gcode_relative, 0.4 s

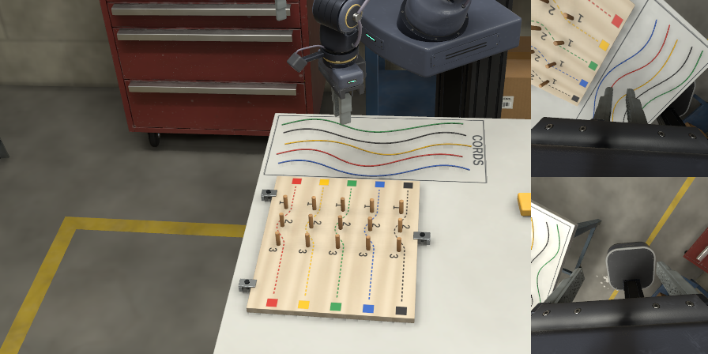R 438 78 1057, 0 0 -100, 0 -100 0, 110. L 459 447 994, 0 0 -100, -10 -100 0, 20. Camera 1081 1672 1973, -27 -73 -63, -91 41 -8

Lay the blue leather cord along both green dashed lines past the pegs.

T1 G91 G1 X0.0 Y-0.1 Z0.0
T2 G91 G1 X60.6 Y-49.6 Z-43.3 A0.0 B0.0 C-3.7 S19.6
